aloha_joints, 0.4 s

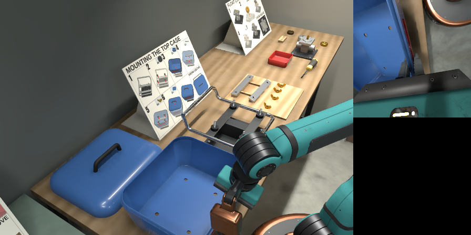R joints -49 -26 126 -10 72 -36, 326 249 71, 22 -1 -98, -97 4 -22, 11. Camera 164 787 786, 41 -69 -60, -86 -51 0
[-0.859, -0.447, 2.204, -0.181, 1.250, -0.622, 0.10]

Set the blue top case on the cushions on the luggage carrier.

[-0.840, -0.476, 2.124, -0.190, 1.341, -0.657, 0.00]
